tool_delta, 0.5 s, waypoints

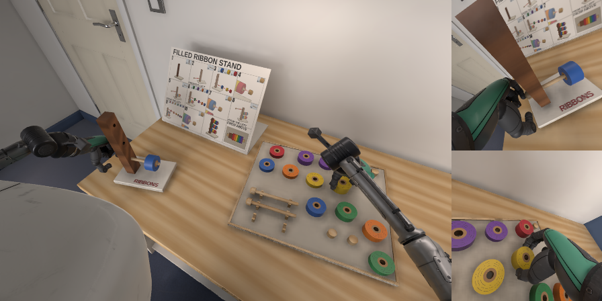R 331 567 391, 1 100 1, 92 -1 40, 47, tips 15 15 125, 24 76 126, 6 77 126, -10 41 65, -21 39 59. L -386 533 466, 17 98 -3, -24 1 -97, 18, tips 16 -24 106, 17 -71 108, 6 -43 74, -10 -40 66, -21 -39 59. Base. Camera 601, -3 72 69, 100 4 0

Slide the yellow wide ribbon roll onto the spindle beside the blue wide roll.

R500500488500500500482t501518497i499491498m500491497r500500496l501500496 L500499501499500500501t500500500i499500500m500500500r500500500l500500500 B500500500
